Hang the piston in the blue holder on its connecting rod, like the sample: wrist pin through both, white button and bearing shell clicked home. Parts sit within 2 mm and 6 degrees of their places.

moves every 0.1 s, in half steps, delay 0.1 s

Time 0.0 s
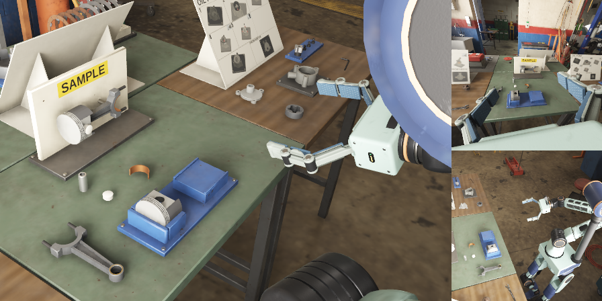C536 R538598413429528565556467576138e591567281

hold
B500499500
B500495498
B499489496
B499483495
B498479494
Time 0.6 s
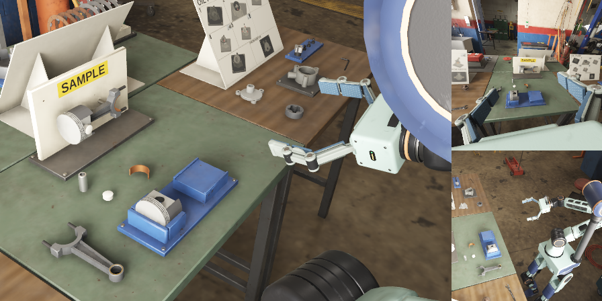C536 R539598415430528565557467575138e591567283

B498475492
B498471490
B498468489
B497466489
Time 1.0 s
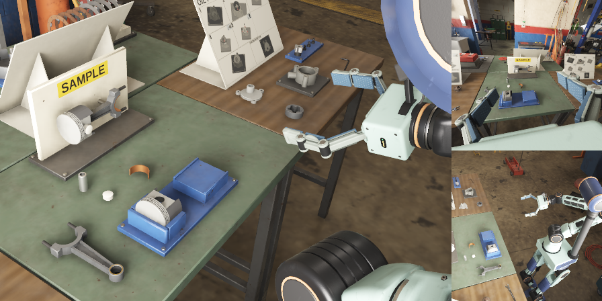C536 R546598425431528567559467574138e595567291

B497464489
B497463488
B497464488
B497465488
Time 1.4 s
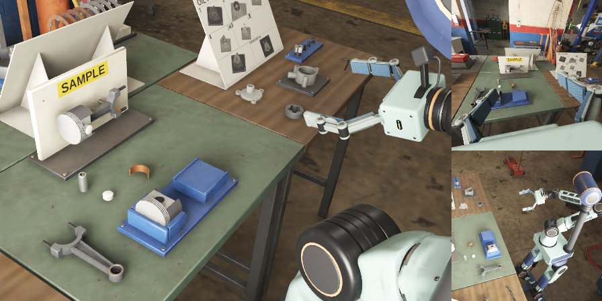C536 R557598438434528569561467572138e601567303

B497466489
B497469490
B498472491
B498475492
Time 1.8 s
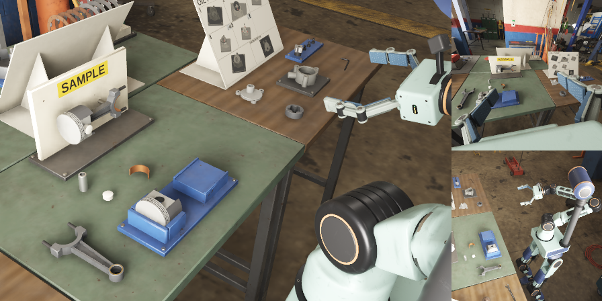C536 R568598451436528571563467570138e608567314

B498480493
B499485495
B500490497
B500495498
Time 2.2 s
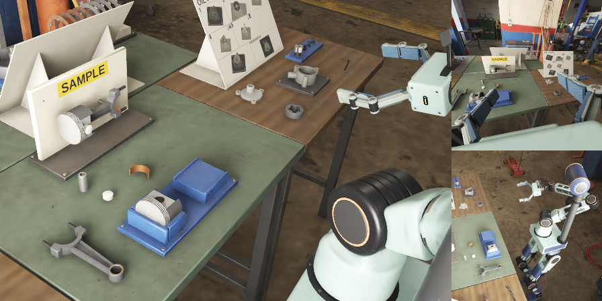C536 R575598458437528573565467569138e612567320

hold
hold
hold
hold
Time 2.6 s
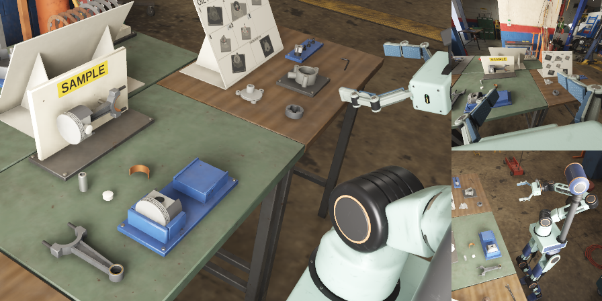C536 R576598459438528573565467568138e612567321

hold
R490500497500496497460
R477502497499490492460
R462500496498484483460
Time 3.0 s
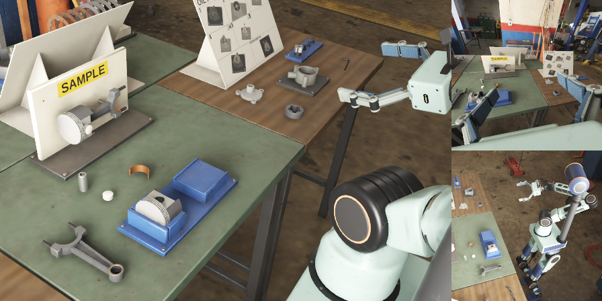C536 R574598459437529572563466570134e612566321

R452500496497478478460
R448498498499474474460
R448496498499472474460
R450496499499472474460
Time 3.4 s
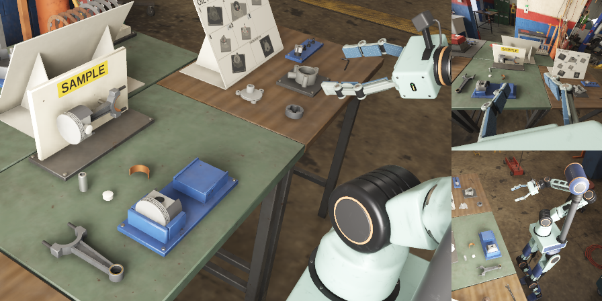C536 R564597458432542560544457579080e612559328

R449498501499472474473
R448498503501472476500
R448498503501470476500
R448498505501470478500e501466561
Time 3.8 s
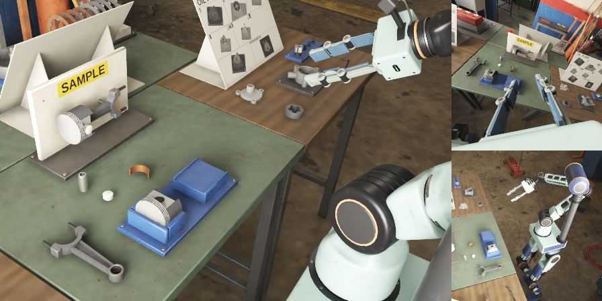C536 R552597459430556545517452586046e611550339

R448498505501470478500e497466563
R446500504501470478500e489464564
R444502505501470478500e480464565
R441506505501468478500e475464566
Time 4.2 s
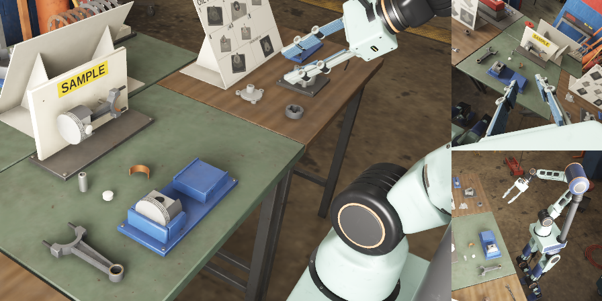C536 R541597460432568529488451586046e610542353

R442506506503468480500e467466566
R442508503503468480500e461468564
R439510501502468481500e454468563
R438512503502468481500e445470561
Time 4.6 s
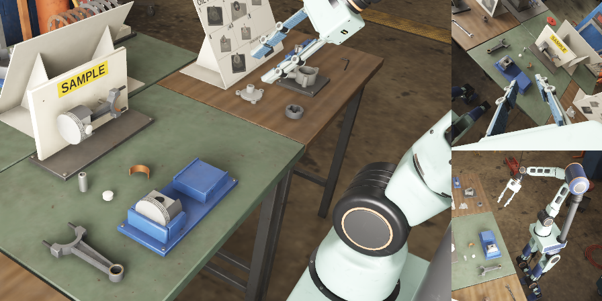C536 R528598461439578514460454579046e602534367

R436514501502468481500e434474560
R436518499501468483500e432478556
R434520497501468483500e430482555
R434522497501466483500e412484546
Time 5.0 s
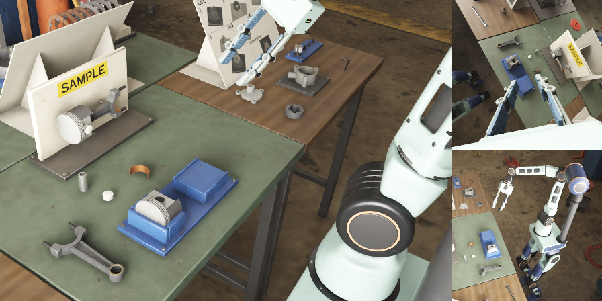C536 R514602461449586500436462566046e588528380

R434524494499466484500
R433526492499466484500
R432530490501466486500
R431534488501466486500
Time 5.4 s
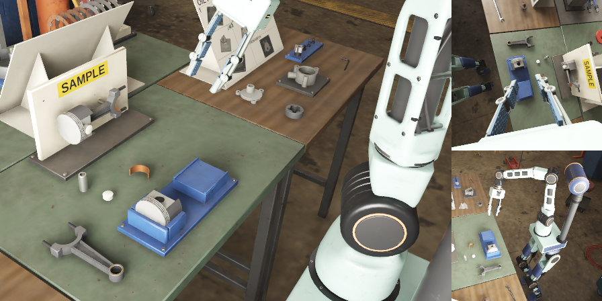C536 R499607460462592489417471547046e566526389

R431536485498466486500
R432538483498466486500
R433540482498464486500
R433542476497464488500
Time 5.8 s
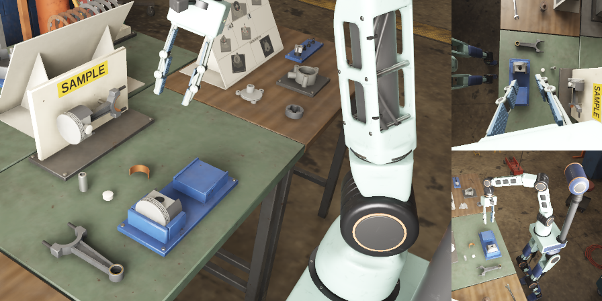C536 R484615456477595480405482524046e543529394

R434546475496464489500
R437550474496464489500
R439552471497466490500
R438554465496466489500
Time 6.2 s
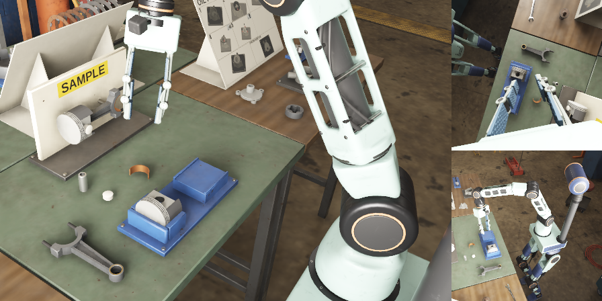C536 R470625451493596472400491497046e525538398

R441556462496464489500
R445560463494464491500
R446564459492464491500
R449566458492466491500
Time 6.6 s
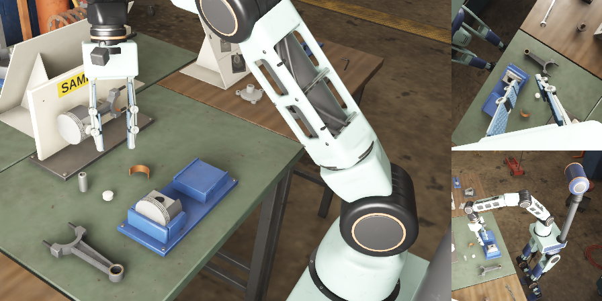C536 R457638443509594468405499470046e510548401

R451568455492464491500
R455570453492464491500
R459574451490464493500
R467576452488466493500
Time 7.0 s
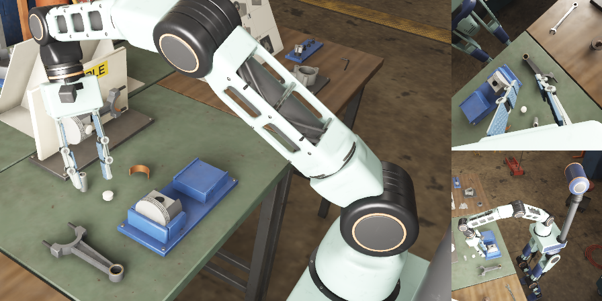C536 R447653433525591467416503445046e497562402

R471574452488468493500
R476570459489470494500
R484562465491474496500
R491544478492484497500
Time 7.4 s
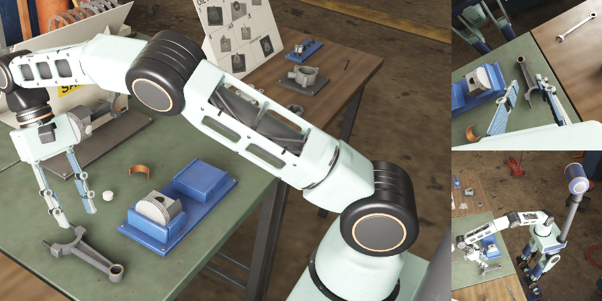C536 R441669423538586467432502427046e487579403

R495526486494490498500
R496512495
R498504499
hold
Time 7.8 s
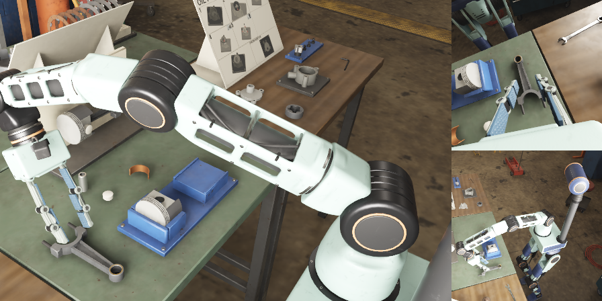C536 R440674420542584466437500422046e484586403

hold
R502508501500498500500
R505518504498494499500e492518497
R509532504496492495500
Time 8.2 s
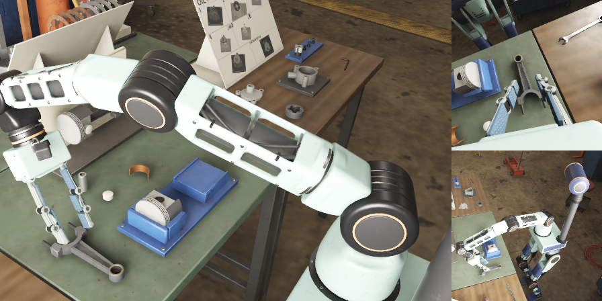C536 R441675421542584467438500422046e484586403

R513542503496490495500
R516544499498492496500
R514536495500494497500
R513528493498496499500
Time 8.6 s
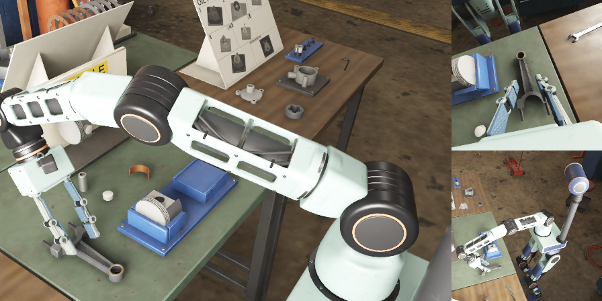C536 R443684421547582468443500418046e482593403

R512520494
R508514496
R505508496
R501504498
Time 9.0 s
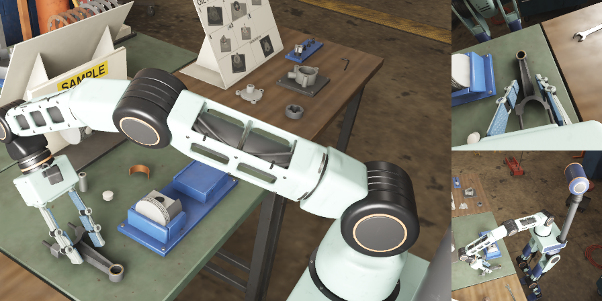C536 R446688420547582468444500417046e482593403

R500500500
hold
hold
R500500500500500500460
R500500500500500500460
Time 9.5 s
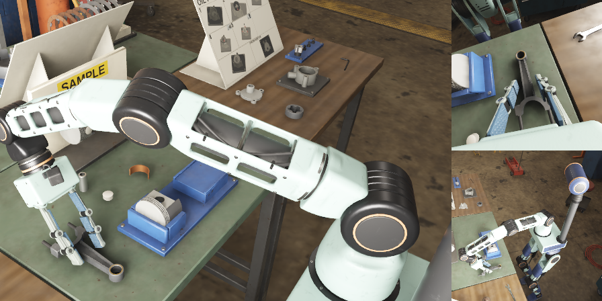C536 R446688420547582468444500417046e482593402

R500500500500500500460
R500500500500500500461
hold
hold
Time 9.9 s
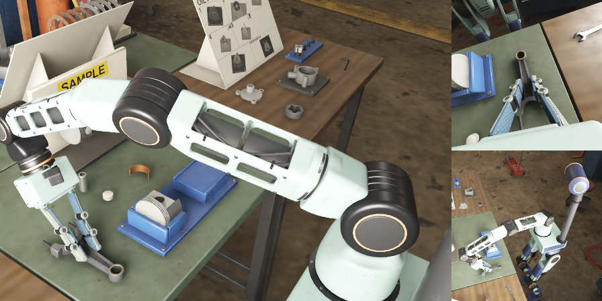C536 R446688420547582468444500417024e482593402

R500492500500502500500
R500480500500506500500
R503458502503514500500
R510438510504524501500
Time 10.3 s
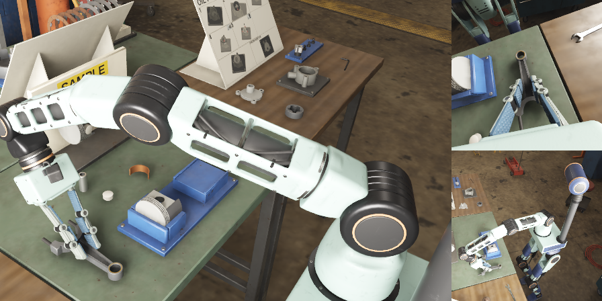C536 R446686420546582466441500419023e482592402

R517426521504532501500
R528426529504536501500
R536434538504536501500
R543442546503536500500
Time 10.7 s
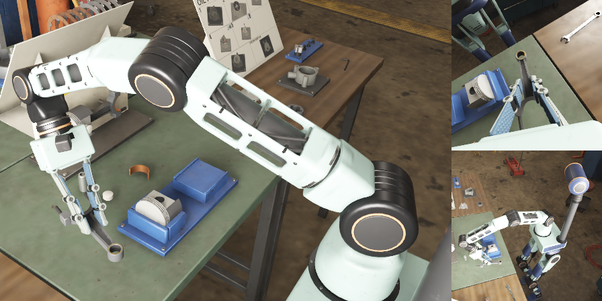C536 R450671424536584459423502436023e488578404

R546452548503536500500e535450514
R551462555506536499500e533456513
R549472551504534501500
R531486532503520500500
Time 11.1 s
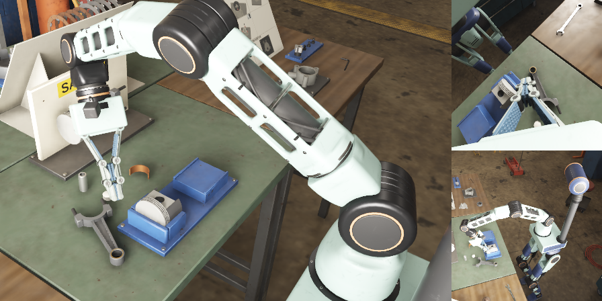C536 R461661435524585454409503459000e496565407

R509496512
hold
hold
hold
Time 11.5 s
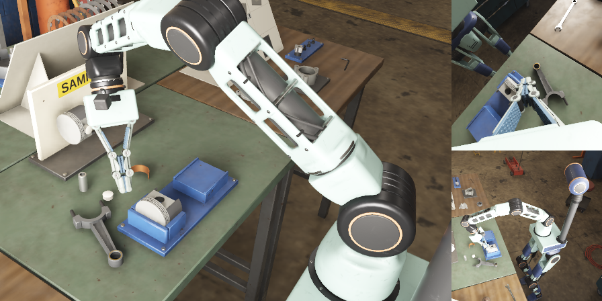C536 R463660438521586453407504465000e499563408

R489500501500498500500
R474504505497494500536
R451526511494486501500
R435552513493480500500
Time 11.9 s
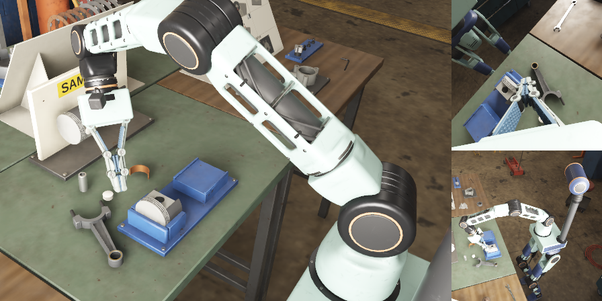C536 R459660439523585453408503461001e497565410

R433566512491480498500
R446566509492484501500
R468550506493488502500
R485532503496492502500
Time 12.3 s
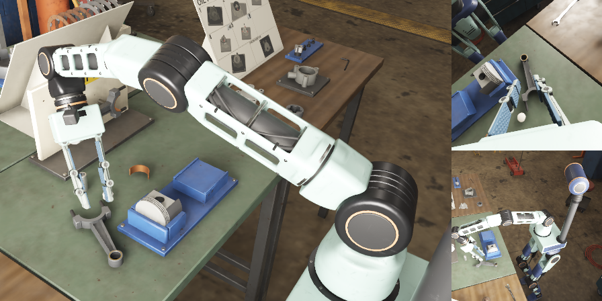C536 R447674441530582451414501449036e489587418

R494516501
hold
hold
hold
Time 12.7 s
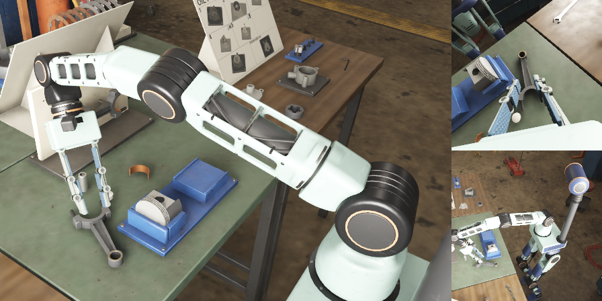C536 R446676441531582451415500447036e488593421

R504510495
R507520488
R512532481
R515538477
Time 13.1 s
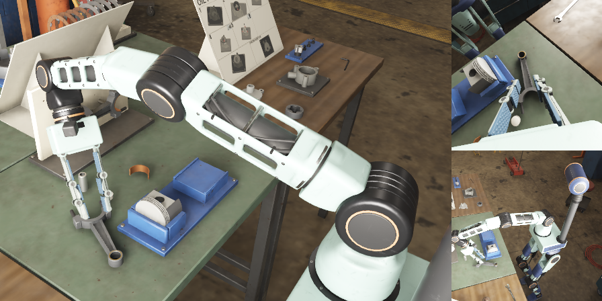C536 R447679439530582451415500447036e488592420

R514536478
R511528483
R507518490
R505510494
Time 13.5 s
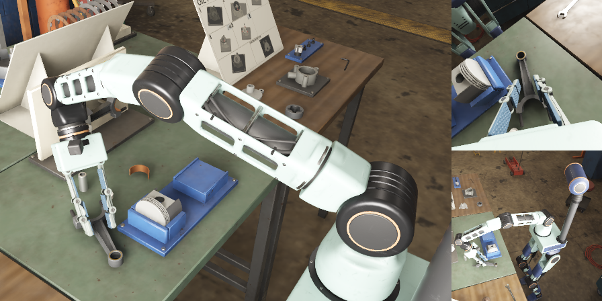C536 R450687435530582451415500447036e487591417

R502504497
hold
hold
R500500500500500500464
hold
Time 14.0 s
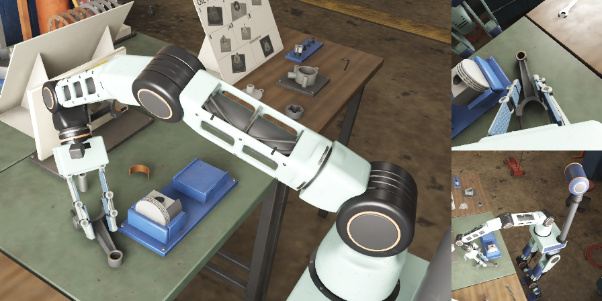C536 R450687435530582451415500447036e487590416

hold
hold
R500498500
R500486500502502501500
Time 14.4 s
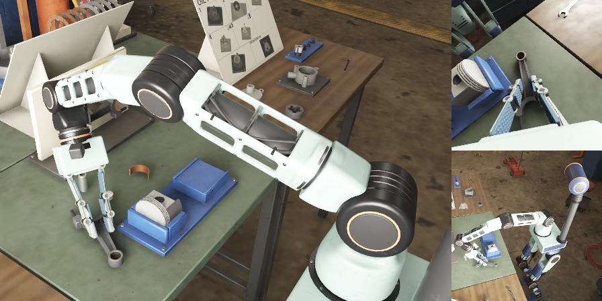C536 R450687435530582451415500447023e487590416

R502466501503508500500
R505436506503518500500e514452488
R513412513503526500500
R523402523504530501500
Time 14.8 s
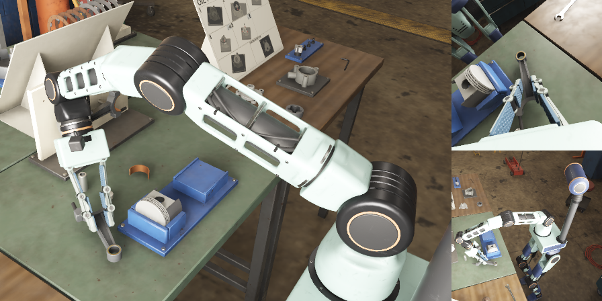C536 R451681435527583450412501453023e489584414

R536406532506532499500
R547416541506532499500
R555426547504532498500
R563438556504534498500
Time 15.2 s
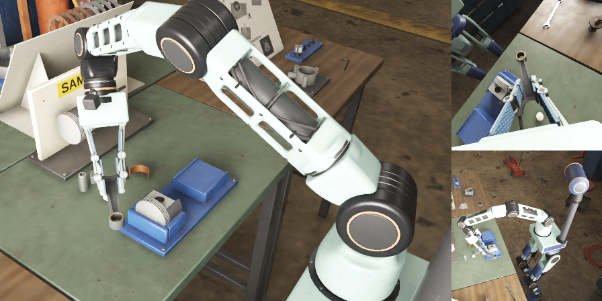C536 R458661442514585449403501475023e498567413

R568450562506532499500
R574462564506532499500
R577472564506532499500e536472515
R577486567506532499500e531482519
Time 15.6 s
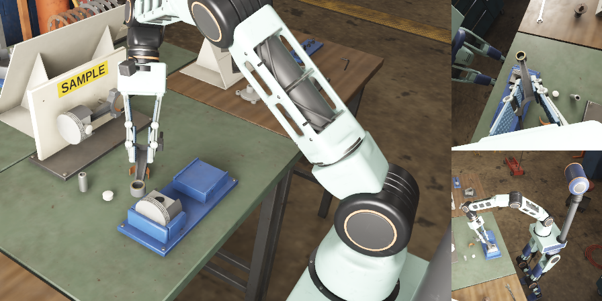C536 R472650454502587450400502500023e508556416

R579498568506532499500e529488525
R580514564506532499500
R576532556506532499500
R562556540506532499500
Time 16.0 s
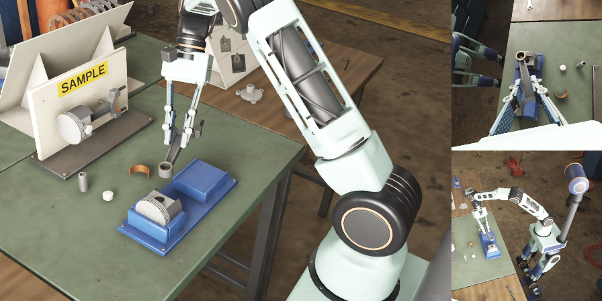C536 R489650469490589455403502525023e515553421

R545572524506530499500
R523576503506528499500
R504566488506524499500
R494544485504516498500
